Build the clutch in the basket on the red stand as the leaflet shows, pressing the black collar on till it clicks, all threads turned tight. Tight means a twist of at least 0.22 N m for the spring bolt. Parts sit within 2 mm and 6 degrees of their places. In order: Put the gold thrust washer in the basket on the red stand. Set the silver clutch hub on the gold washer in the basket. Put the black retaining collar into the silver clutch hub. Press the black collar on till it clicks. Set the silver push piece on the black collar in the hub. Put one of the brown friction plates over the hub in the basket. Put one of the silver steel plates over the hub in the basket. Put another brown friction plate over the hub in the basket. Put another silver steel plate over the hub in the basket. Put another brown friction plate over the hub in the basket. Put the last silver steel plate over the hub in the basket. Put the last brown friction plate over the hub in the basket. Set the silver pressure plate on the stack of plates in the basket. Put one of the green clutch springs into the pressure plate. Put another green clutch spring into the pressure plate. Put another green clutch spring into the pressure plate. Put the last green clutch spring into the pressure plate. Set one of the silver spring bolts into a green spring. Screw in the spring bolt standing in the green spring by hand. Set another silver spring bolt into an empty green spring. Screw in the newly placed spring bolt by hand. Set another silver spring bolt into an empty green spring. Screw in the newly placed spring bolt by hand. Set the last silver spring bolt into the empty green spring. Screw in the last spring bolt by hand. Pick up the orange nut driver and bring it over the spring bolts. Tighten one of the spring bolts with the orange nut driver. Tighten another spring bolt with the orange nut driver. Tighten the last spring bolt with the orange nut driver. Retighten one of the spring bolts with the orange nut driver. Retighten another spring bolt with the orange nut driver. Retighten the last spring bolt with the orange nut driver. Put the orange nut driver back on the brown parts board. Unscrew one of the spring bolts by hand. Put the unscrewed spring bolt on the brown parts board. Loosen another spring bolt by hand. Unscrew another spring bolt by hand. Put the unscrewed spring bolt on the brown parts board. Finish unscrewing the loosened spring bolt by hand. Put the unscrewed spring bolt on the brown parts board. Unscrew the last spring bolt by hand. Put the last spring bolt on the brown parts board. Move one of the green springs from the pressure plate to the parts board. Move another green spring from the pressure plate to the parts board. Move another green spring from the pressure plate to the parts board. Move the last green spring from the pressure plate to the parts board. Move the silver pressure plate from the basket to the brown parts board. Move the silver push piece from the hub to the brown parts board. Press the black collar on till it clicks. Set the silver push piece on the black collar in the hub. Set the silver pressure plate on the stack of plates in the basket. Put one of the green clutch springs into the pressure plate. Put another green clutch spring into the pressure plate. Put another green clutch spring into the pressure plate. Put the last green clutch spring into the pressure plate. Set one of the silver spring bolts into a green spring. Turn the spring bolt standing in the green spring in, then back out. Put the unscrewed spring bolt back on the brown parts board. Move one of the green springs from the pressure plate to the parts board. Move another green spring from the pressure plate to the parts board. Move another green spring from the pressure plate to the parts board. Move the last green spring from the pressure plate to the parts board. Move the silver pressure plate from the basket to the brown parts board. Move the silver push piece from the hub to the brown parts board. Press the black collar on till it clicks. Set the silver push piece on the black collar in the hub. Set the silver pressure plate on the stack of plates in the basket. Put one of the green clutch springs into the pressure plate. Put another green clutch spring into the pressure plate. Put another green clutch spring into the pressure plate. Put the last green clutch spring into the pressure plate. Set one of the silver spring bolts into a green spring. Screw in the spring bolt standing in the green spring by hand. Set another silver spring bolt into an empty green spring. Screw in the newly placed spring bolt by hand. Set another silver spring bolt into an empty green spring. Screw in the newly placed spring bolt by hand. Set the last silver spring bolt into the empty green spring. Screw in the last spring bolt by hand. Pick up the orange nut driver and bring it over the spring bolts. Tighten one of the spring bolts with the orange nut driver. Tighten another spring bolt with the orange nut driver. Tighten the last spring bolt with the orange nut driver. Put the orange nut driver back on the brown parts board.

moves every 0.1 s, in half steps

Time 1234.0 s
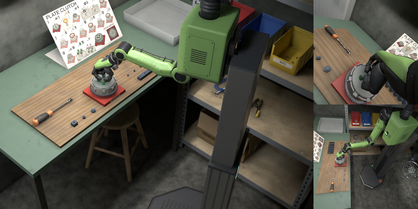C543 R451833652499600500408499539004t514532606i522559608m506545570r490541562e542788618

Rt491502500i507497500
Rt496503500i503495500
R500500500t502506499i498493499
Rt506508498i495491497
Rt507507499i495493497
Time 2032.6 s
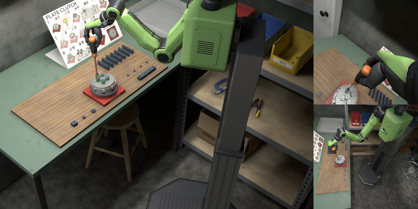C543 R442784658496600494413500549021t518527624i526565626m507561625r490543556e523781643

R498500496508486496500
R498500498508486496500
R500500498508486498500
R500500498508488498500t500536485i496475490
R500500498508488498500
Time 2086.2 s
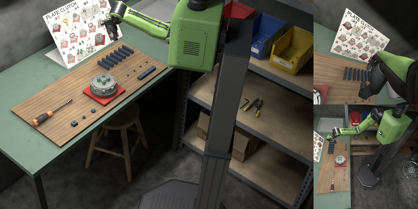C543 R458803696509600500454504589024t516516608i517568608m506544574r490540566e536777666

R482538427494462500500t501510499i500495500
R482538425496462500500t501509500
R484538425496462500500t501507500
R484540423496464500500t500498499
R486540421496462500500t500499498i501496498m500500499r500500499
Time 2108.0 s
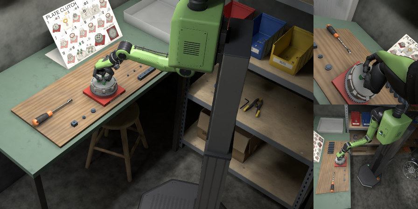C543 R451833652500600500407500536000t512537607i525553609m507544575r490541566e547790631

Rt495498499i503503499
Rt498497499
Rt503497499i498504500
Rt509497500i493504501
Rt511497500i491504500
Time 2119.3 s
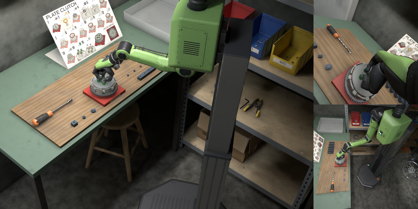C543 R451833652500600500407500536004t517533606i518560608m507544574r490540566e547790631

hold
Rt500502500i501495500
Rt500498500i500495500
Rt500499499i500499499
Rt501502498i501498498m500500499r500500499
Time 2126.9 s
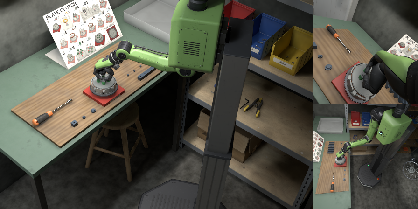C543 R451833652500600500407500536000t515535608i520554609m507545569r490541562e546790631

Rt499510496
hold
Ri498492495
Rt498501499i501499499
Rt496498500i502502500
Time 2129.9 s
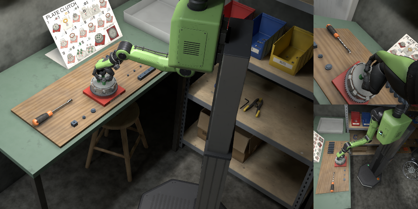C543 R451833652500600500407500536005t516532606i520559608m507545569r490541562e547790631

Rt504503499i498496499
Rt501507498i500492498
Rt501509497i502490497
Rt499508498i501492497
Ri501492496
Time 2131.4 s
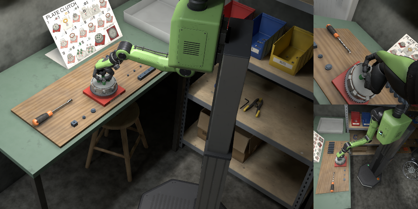C543 R451833652500600500407500536000t509536606i526554608m507545569r490541562e547790631

Rt500497500i500504500
Rt505497500i496504500
Rt509497500i493504500
Rt509498500i493503500
Rt505501499i495498499
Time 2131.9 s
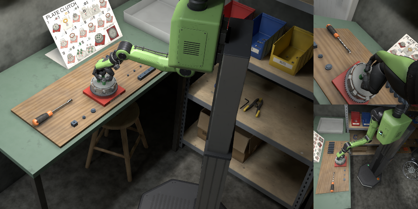C543 R451833652500600500407500536005t518532606i519560608m507545569r490541562e547790631

Rt502505498i499493498
Rt500509498i501489497
Rt499508498i502491497
hold
Rt499508497i502492496
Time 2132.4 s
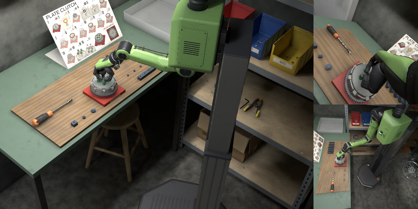C543 R451833652500600500407500536000t518535607i520555609m507545569r490541562e547790631

Rt498508496
Rt498509496i501491496
Rt498509496
Rt498510496
Ri500491495
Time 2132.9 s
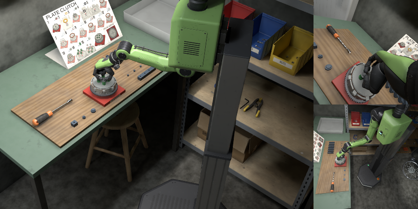C543 R451833652500600500407500536000t513536608i522555609m507545569r490541562e547790631

hold
Rt497501499i502498499
Rt496499499i503501499
Rt496498500i503503500
Rt499497500i502503500
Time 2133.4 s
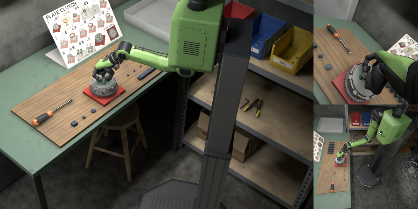C543 R451833652500600500407500536000t508536607i527555608m507545569r490541562e547790631

Rt503497500i497504500
Rt508497500i493504500
Rt509498500i491503500
Rt507500499i495500499
Rt503503499i498495499
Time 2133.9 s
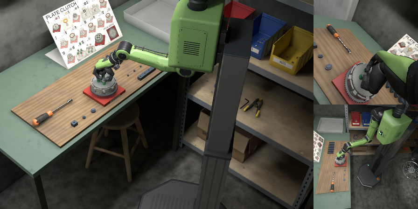C543 R451833652500600500407500536004t518533606i519559608m507545569r490541562e547790631

Rt501507498i501491498
Rt500509497i501490497
Rt499508497
Ri502492496
Rt498508496
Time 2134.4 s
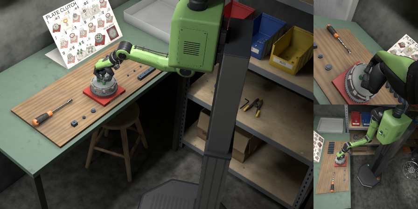C543 R451833652500600500407500536000t518535607i519555609m507545569r490541562e547790631

Rt498509496
Rt498509496i501491495
hold
Rt499510497i502491496
hold
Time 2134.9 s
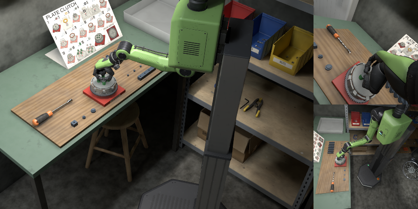C543 R451833652500600500407500536000t514536607i524554609m507545569r490541562e547790631

hold
Rt496500499i501500499
Rt495498499i502503500
Ri502504500
Rt501497500i499505500
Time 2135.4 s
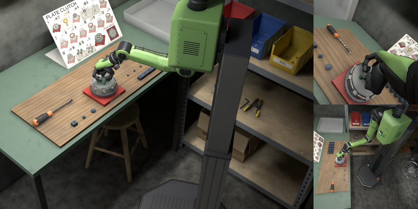C543 R451833652500600500407500536000t508535607i527556608m507545569r490541562e547790631

Rt506497500i495504500
Rt510497500i492503500
Rt508499500i493501500
Rt504502499i496497499
Rt501506498i499493498
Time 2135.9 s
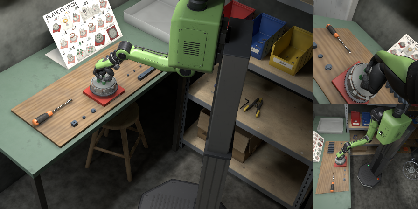C543 R451833652500600500407500536002t518534606i518557608m507545569r490541562e547790631

Rt501509497i502490497
Rt499508498i502491497
Rt499508497
hold
Rt499509496
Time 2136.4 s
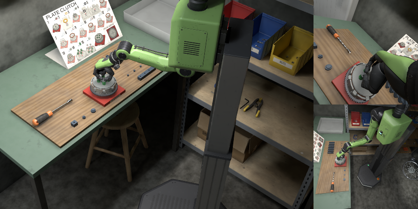C543 R451833652500600500407500536000t517535607i520555609m507545569r490541562e547790631

Rt499509496i501491495
Rt498510496
hold
hold
Rt500510496i499491495
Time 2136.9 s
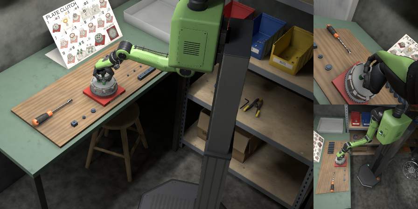C543 R451833652500600500407500536000t514536607i523554609m507545569r490541562e547790631

Rt496501499i503498499
Rt494499499i503501499
Ri502503500
Rt499497500i501504500
Rt505497500i497504500
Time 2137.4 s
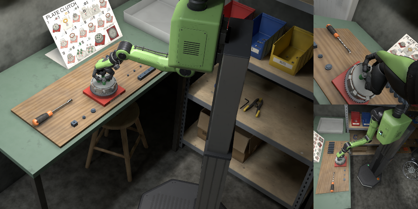C543 R451833652500600500407500536001t509535606i527556608m507545569r490541562e547790631

Rt509497500i493504500
Rt509498500i492503500
Rt506500500i495499500
Rt502504499i498494499
Rt501508498i501490498
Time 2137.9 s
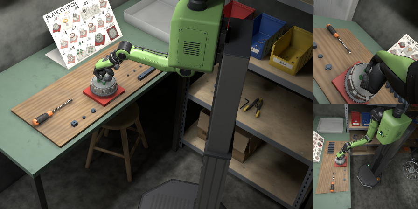C543 R451833652500600500407500536001t518534606i519556608m507545569r490541562e547790631

Rt499509497i502490496
hold
Rt498508497
Rt498509496
Rt498509496
Ri502491496
Rt498510496
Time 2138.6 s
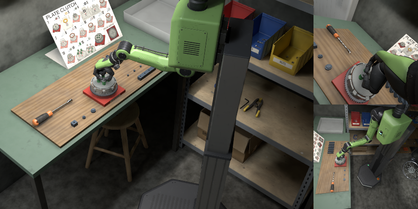C543 R451833652500600500407500536000t515535607i521555609m507545569r490541562e547790631

hold
Ri500490496
Rt498502499i503497499
Rt497500499i503500499
Rt496498500i502504500
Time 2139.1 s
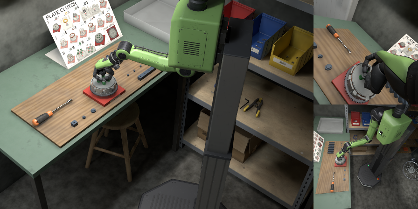C543 R451833652500600500407500536000t510537607i526553608m507545569r490541562e547790631

Rt498497500
Rt502497500i498504500
Rt508497500i494504500
Rt509498500i491504500
Rt508499500i494501500
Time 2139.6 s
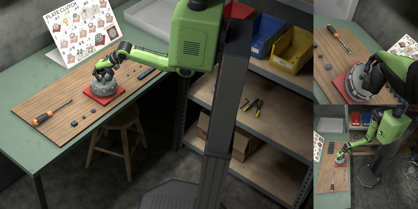C543 R451833652500600500407500536004t516533607i520560609m507545569r490541562e547790631

Rt503503499i497496499
Rt501507498i500491497
Rt500509497i501490496
Rt499508497i502491497
hold
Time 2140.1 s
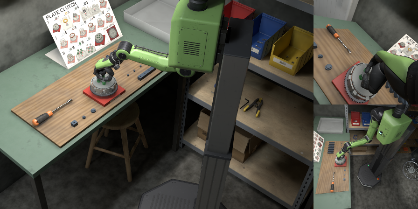C543 R451833652500600500407500536001t518534607i519555609m507545569r490541562e547790631

hold
Rt498509496
Ri501491495
Rt498510496
Rt499510496
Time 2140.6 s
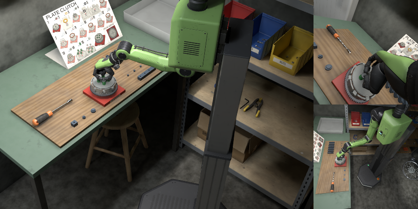C543 R451833652500600500407500536000t513535607i522554609m507545569r490541562e547790631

Rt500510496
Ri499491495
Rt496501499i503499499
Rt494499499i504501499
Ri503503500
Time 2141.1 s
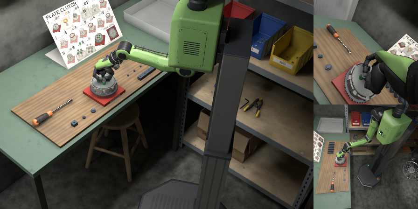C543 R451833652500600500407500536000t509536606i526554608m507545569r490541562e547790631

Rt501497500i501504500
Rt506497500i496504500
Rt509497500i492504500
Rt508498500i492503500
Rt505501499i496498499
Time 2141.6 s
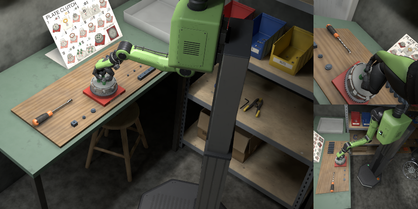C543 R451833652500600500407500536005t517532606i519560608m507545569r490541562e547790631

Rt502505499i499493498
Rt501509498i502489497
Rt499508498i502491497
hold
Rt498508496i501492496
hold
Rt498509496i501491496
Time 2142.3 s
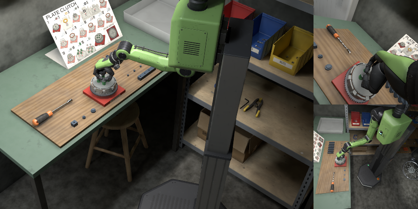C543 R451833652500600500407500536000t517535607i520555608m507545569r490541562e547790631

hold
Rt498510496i501491496
hold
Rt500510496i500491495
Rt497502499i502498499
